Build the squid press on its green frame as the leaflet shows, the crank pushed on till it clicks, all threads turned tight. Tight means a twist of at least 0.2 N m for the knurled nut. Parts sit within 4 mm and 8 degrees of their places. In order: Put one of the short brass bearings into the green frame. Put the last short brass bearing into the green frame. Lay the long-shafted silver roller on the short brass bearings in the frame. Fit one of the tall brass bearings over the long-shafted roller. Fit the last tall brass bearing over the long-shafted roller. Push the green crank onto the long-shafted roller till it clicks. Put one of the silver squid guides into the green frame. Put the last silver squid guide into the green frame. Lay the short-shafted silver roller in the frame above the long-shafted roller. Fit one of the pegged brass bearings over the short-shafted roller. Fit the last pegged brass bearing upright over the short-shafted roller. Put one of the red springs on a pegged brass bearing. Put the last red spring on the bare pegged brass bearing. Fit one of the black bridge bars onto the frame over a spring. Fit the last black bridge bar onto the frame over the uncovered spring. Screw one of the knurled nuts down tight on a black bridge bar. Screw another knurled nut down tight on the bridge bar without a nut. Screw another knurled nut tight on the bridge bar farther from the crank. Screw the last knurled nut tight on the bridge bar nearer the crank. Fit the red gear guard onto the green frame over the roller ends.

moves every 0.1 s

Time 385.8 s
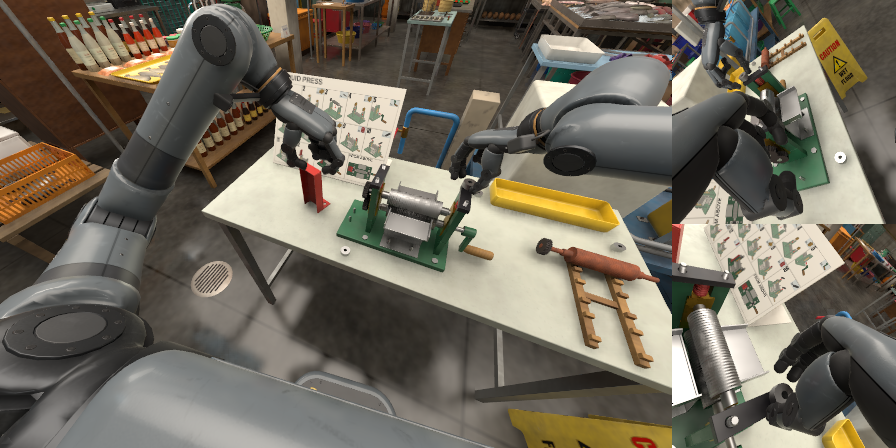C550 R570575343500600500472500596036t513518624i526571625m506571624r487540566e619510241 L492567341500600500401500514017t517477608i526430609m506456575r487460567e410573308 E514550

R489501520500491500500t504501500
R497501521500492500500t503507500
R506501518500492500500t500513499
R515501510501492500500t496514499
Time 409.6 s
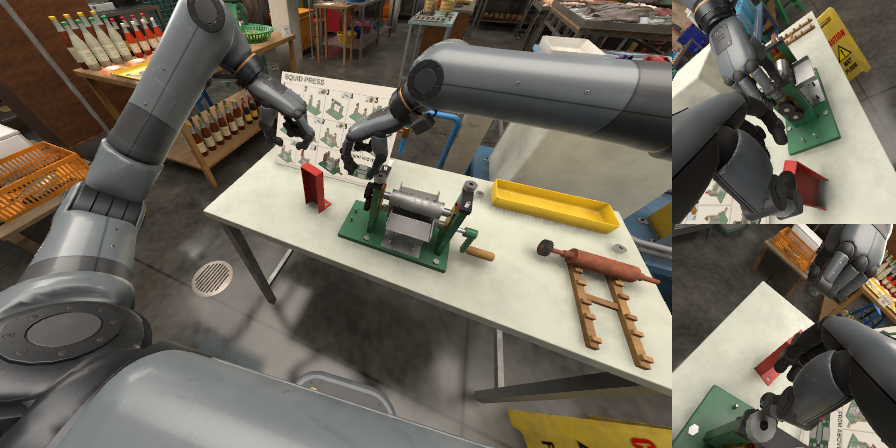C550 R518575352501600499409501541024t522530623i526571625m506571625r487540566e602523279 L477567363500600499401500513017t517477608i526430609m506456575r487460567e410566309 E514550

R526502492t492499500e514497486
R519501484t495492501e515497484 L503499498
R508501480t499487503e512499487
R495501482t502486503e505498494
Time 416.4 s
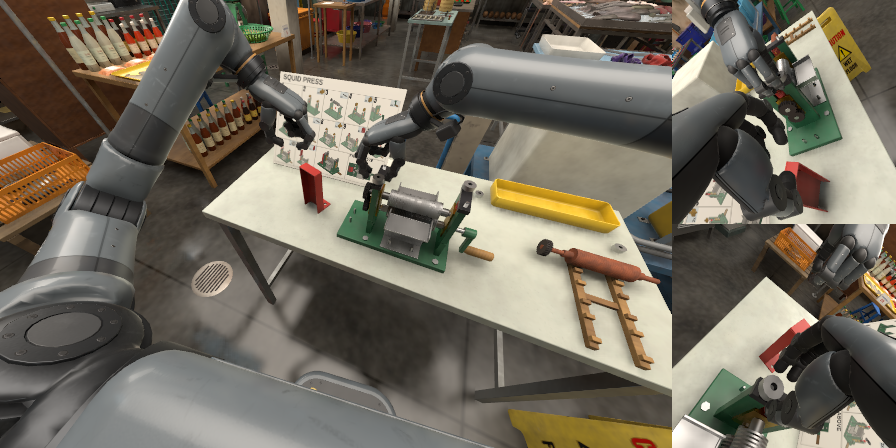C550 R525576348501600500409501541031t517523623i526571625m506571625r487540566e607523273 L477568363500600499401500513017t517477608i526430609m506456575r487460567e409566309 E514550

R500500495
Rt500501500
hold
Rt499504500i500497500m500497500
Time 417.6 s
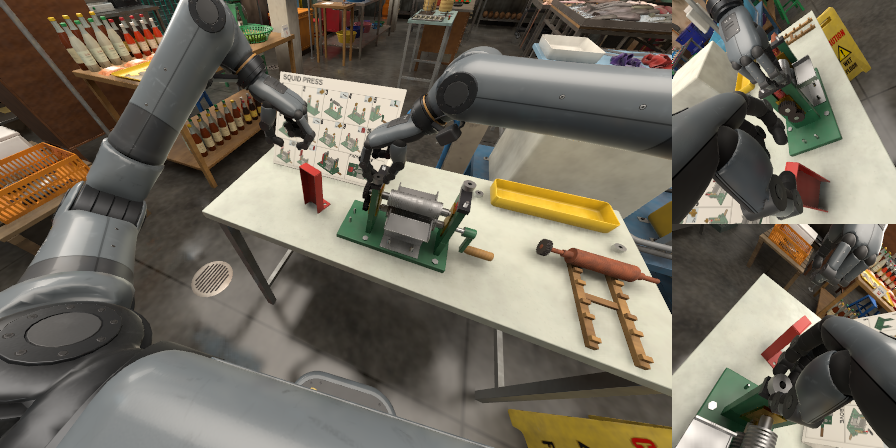C550 R526576346501600499412501548015t515532623i525564624m506562623r487540562e608522272 L477567363500600499401500513017t517477608i526430609m506456575r487460567e409566309 E514550

R498499501501525500500r500500497e499482490
R499499501501526501500t507535484i498481493m500487494r500500497
R499499501500526501500t508538481i498480492m500485493
R499499501500526500500t509538481r500501498
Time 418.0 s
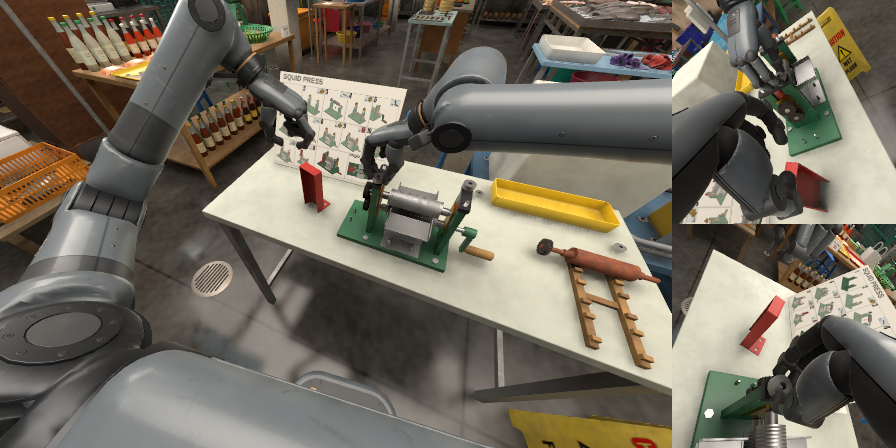C550 R526576346500600499436501577015t514531623i525564624m506561623r487540559e608515268 L477567363500600499401500513017t517477608i526430609m506456575r487460567e409566310 E514550

R499499501501527500500
R499499501501527500500r500501499e492489502
R499499501500526500500
R499499501500526500500i498479492r500501499
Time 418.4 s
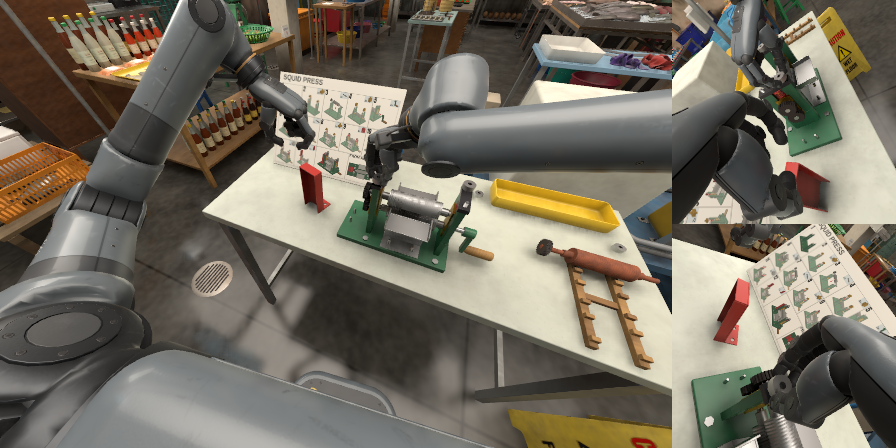C550 R526576346500600499470501595015t514532623i525564624m506562623r487541557e605511269 L477567363500600499401500513017t517477608i526430609m506456575r487460567e409566310 E514550

R499499501500527500500
R499499501500527500500
R499499501501527499500t512538481i498480492e481491510
R500499501501525499500
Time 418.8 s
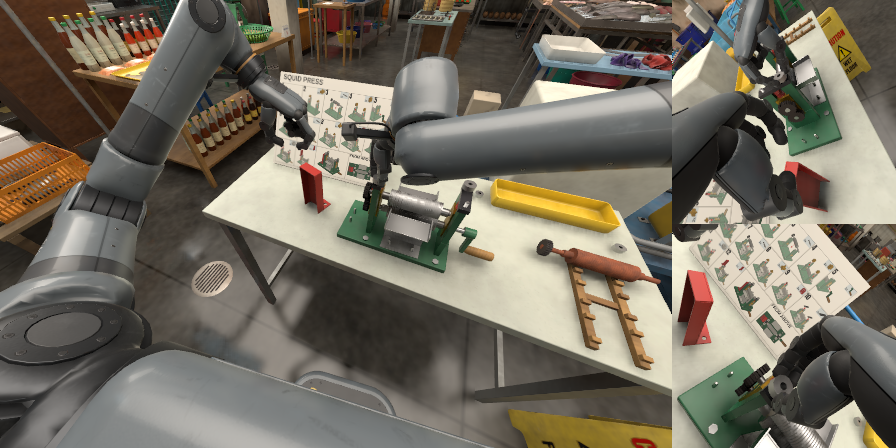C550 R525576346500600499509500600014t511532623i525562624m506562624r486542557e599509273 L477567363500600499401500513017t517477608i526430609m506456575r487460567e409566309 E514550

R500499501500520500500
R500499501500514500500t515538481m500483492r500501500
R500499501500511500500
R500500500500499500500
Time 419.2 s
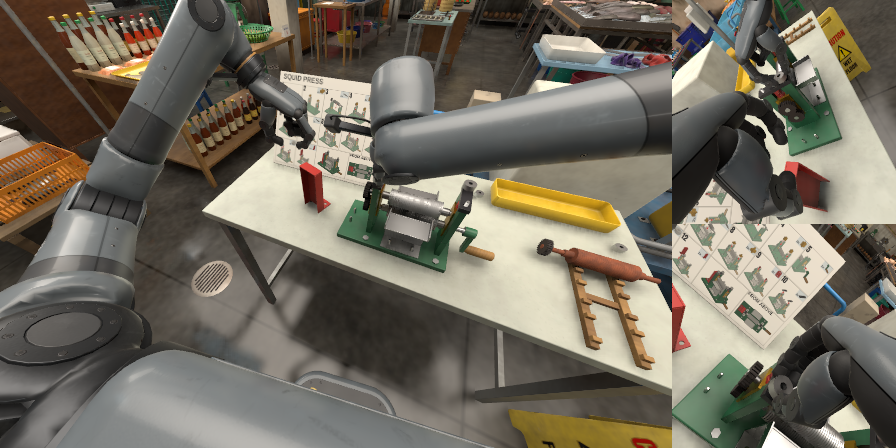C550 R525576346500600500531500595014t511531623i525562624m506563624r486543557e594507275 L477567363500600499401500513017t517477608i526430609m506456575r487460567e409566310 E514550

hold
Rt516539480
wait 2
Rt513532486i499484494m500487494
Rt506513496i499494498m500495498
Rt500499500i500501500m500501500
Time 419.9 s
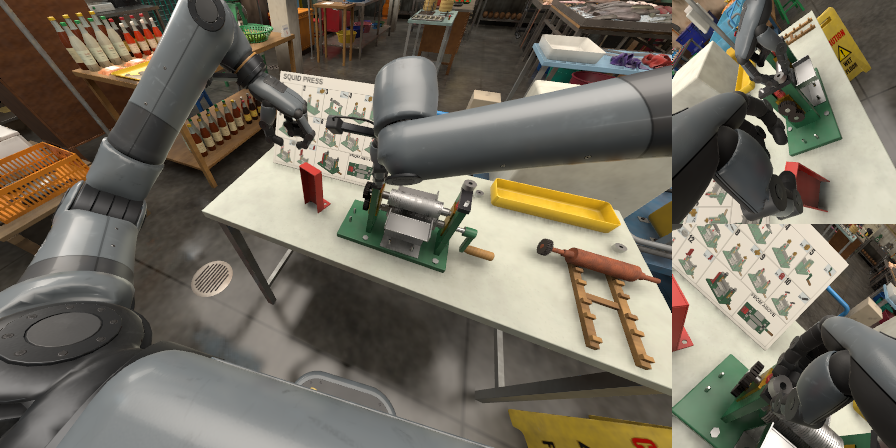C550 R525576346500600500526500597015t512531623i525563624m506563624r486543557e595507275 L477567363500600499401500513017t517477608i526430609m506456575r487460567e409566310 E514550

Rt500499500i500501500
Rt501499500i500502500m500502500
Rt501499500i500502500m500502500
Rt502495500i500505500m500505500r500500501
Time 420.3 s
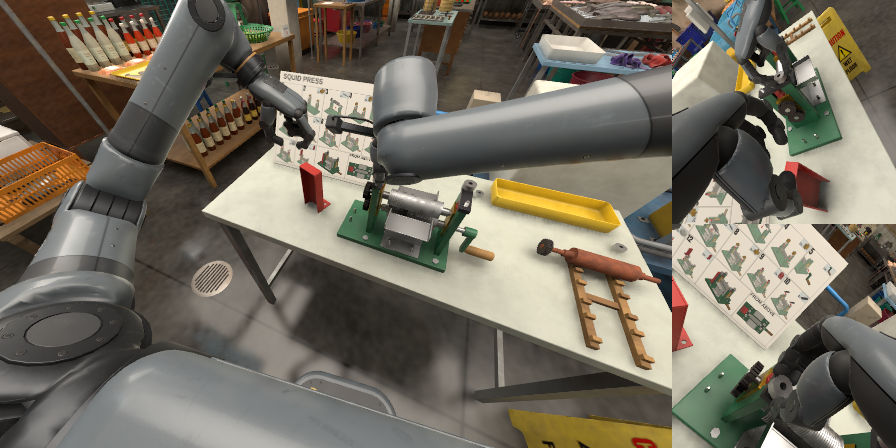C550 R525576346500600500526500596021t512528623i525566624m506566624r486543557e595507275 L477567363500600499401500513017t517477608i526430609m506456575r487460567e409566310 E514550

R500500500t503492500i501507500m500507500r500499505
Rt504494500i500504500m500504500r500497507
Rt503498500r500498507
R500499500t502501500 L500500501
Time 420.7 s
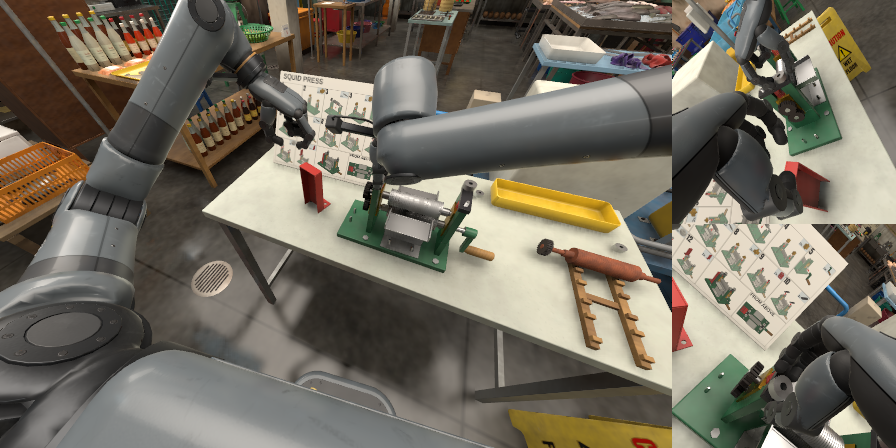C550 R525576346500600500527500596032t516522623i526571624m506571624r487541564e595507275 L477567363500600499401500513017t517477608i526430609m506456575r487460567e409566309 E514550

R500491500r500500503 L502500508
R501482500 L505500517
R510474504 L508499527
R520471508500499500500t500497500i500503500m500503500e510493485 L509500534
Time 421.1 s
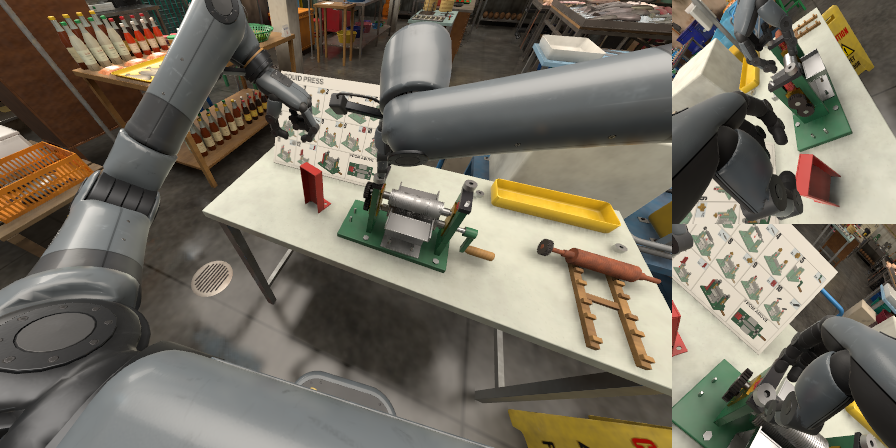C550 R528568348500600500526500596031t517523623i526571624m506571624r487541566e597506273 L479567372500600499401500513017t517477608i526430609m506456575r487460567e414564313 E514550

R533486513e515499485 L508500530
R542505516500499500500e520509488 L506500522
R546518518500499500500e521515491 L504499512
R545520518500498500500e519515491 L502500504
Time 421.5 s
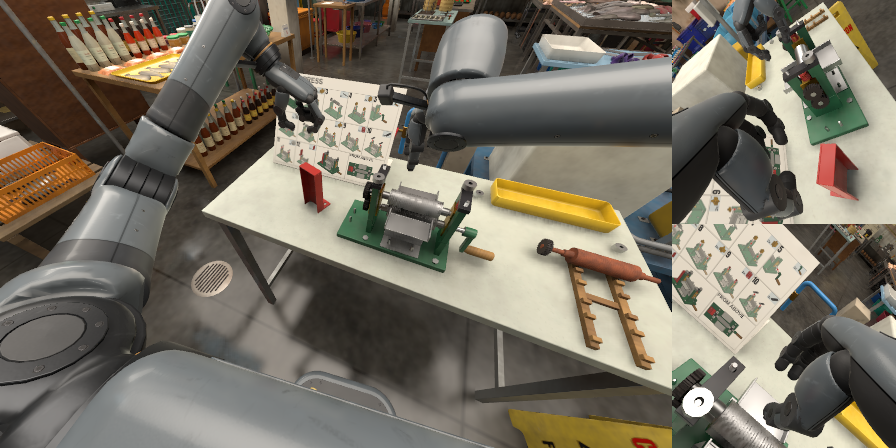C550 R545570355500600499524500597037t516520623i526574624m506573624r487541566e604508267 L481567380500600499401500513017t517477608i526430609m506456575r487460567e422560318 E514550

R545521518e517515492
R545520518500499500500e515515493
R545521518500499500500e513514494
R545521518e511513495
